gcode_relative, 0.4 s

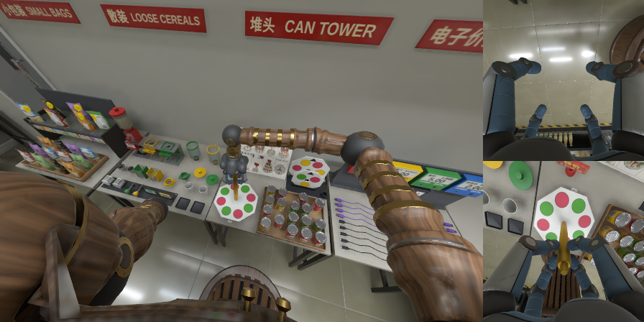R 555 159 251, 0 0 -100, -48 -87 0, 28, tips 0 -23 178, 23 0 178, 0 24 178, -23 0 178. L 79 782 27, 0 0 -100, 64 -77 0, 120, tips 0 70 179, 69 0 179, 0 -69 179, -69 0 179. Base. Camera 111 22 934, 63 15 -76, 23 -97 0

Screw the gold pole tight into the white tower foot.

T1 G91 G1 X-0.3 Y-0.5 Z0.0 A-0.1 B0.1 C-4.2 S8.3
T1 M100 (thumb) 0.0 7.8 -4.1
T1 M100 (index) -11.5 -0.3 -6.1
T1 M100 (middle) 0.0 -11.4 -5.6
T1 M100 (ring) 11.2 -0.2 -5.8
T2 G91 G1 X0.0 Y0.0 Z0.0 A0.0 B0.0 C0.0 S120.6
